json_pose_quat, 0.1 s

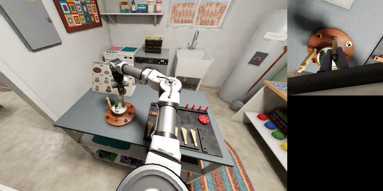R 764 300 972, 1 0 -100, 50 -87 0, 17. Base. Camera 252 18 1441, 73 16 -66, 21 -98 0
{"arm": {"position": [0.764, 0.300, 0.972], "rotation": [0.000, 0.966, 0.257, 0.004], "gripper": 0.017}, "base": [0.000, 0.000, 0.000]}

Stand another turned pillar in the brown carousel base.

{"arm": {"position": [0.763, 0.300, 0.967], "rotation": [0.000, 0.966, 0.258, 0.004], "gripper": 0.000}}
